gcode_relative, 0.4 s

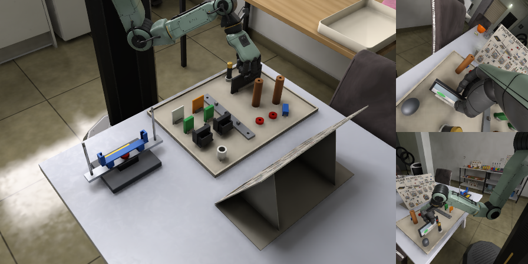R 224 494 840, -4 -4 -100, 80 60 -5, 20, tips 19 36 148, 30 76 150, 8 76 150, -14 48 80. Base. Camera 1455 265 1778, -70 3 -71, 4 100 1

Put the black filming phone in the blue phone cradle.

G91 G1 X0.1 Y0.2 Z-3.3 A0.0 B0.0 C0.0 S15.5
M100 (thumb) -0.1 4.1 0.2
M100 (index) 0.1 -4.0 0.2
M100 (middle) -0.5 -2.8 0.2
